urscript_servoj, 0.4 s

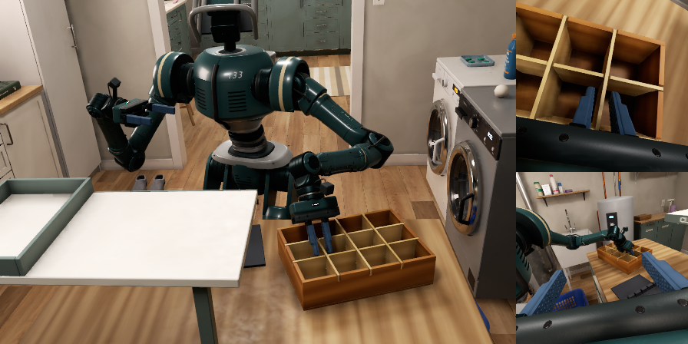R joints 28 22 -2 125 -73 81 -34, 354 -67 1177, -4 100 -7, 100 5 9, 110. L joints 17 59 -15 110 -151 85 61, 491 458 935, 49 38 -79, 61 -79 0, 22. Torso joints 414. Base. Camera 1417 771 1632, -80 -41 -44, -42 90 -7
servoj([0.4952, 0.3759, -0.0424, 2.1881, -1.2780, 1.4051, -0.5915]) # right
rq_move(0) # right
servoj([0.2977, 1.0303, -0.2693, 1.9250, -2.6283, 1.4820, 1.0610]) # left
rq_move(204) # left
set_torso([0.414])
set_base([0.000, 0.000, 0.0000])

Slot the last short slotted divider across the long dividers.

servoj([0.4950, 0.3760, -0.0420, 2.1890, -1.2778, 1.4051, -0.5911]) # right
servoj([0.4208, 1.0804, -0.2215, 2.0103, -2.5099, 1.6566, 1.0331]) # left
rq_move(116) # left
